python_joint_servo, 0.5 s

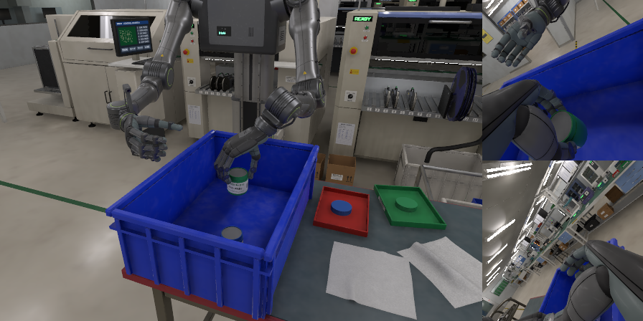R joints 50 0 39 94 -48 -2, 828 81 1085, -13 99 -6, 99 13 -4, 81, tips 17 6 148, 25 105 149, 5 105 149, -15 106 145, -33 107 130. L joints 38 19 68 52 -86 -57, 731 244 944, -1 -2 -100, -43 90 -1, 54, tips 18 -23 148, 25 -95 149, 5 -96 149, -15 -89 145, -33 -91 130. Torso joints 882. Camera 1494 543 1402, -83 -32 -45, -36 93 0
right.servo_j([0.872, 0.007, 0.674, 1.645, -0.835, -0.036])
right.gripper.move(0.081)
right.move_thumb(0.017, 0.006, 0.148)
right.move_index(0.025, 0.105, 0.149)
right.move_middle(0.005, 0.105, 0.149)
right.move_ring(-0.015, 0.106, 0.145)
right.move_little(-0.033, 0.107, 0.130)
left.servo_j([0.662, 0.328, 1.189, 0.903, -1.498, -0.994])
left.gripper.move(0.054)
left.move_thumb(0.018, -0.023, 0.148)
left.move_index(0.025, -0.095, 0.149)
left.move_middle(0.005, -0.096, 0.149)
left.move_ring(-0.015, -0.089, 0.145)
left.move_little(-0.033, -0.091, 0.130)
torso.move(0.882)

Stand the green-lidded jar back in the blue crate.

right.servo_j([0.873, 0.007, 0.671, 1.647, -0.835, -0.038])
right.move_ring(-0.015, 0.105, 0.145)
right.move_little(-0.033, 0.108, 0.130)
left.servo_j([0.513, 0.337, 1.189, 0.909, -1.385, -1.097])
left.gripper.move(0.040)
left.move_thumb(0.020, -0.061, 0.136)
left.move_index(0.024, -0.072, 0.145)
left.move_middle(0.006, -0.080, 0.146)
left.move_little(-0.033, -0.090, 0.130)
